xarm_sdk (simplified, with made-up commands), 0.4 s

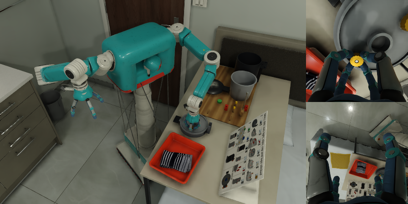R 320 -495 450, 0 0 -100, 0 100 0, 126, tips 0 -73 123, 72 0 123, 0 72 123, -72 0 123. L 472 46 61, 0 -1 -100, -56 83 0, 23, tips 0 18 123, 19 0 123, 0 -18 123, -17 0 123. Base. Camera 1149 -697 1239, -59 40 -70, 59 81 -3
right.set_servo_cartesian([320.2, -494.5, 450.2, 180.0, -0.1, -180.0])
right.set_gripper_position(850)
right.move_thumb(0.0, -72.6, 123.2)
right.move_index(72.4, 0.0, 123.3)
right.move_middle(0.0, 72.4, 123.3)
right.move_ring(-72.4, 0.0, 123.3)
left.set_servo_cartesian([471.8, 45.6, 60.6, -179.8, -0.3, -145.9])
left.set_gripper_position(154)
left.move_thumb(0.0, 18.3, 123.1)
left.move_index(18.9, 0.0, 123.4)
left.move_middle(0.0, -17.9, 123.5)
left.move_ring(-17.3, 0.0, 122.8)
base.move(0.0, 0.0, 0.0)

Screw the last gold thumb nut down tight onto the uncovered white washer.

right.set_servo_cartesian([320.5, -494.6, 450.0, 180.0, -0.1, -180.0])
right.move_index(72.3, 0.0, 123.3)
right.move_ring(-72.3, 0.0, 123.3)
left.set_servo_cartesian([472.1, 45.6, 60.8, -179.7, -0.3, -146.2])
left.set_gripper_position(211)
left.move_thumb(0.0, 22.1, 122.2)
left.move_index(22.9, 0.0, 122.6)
left.move_middle(0.0, -21.7, 122.6)
left.move_ring(-21.6, 0.0, 122.0)
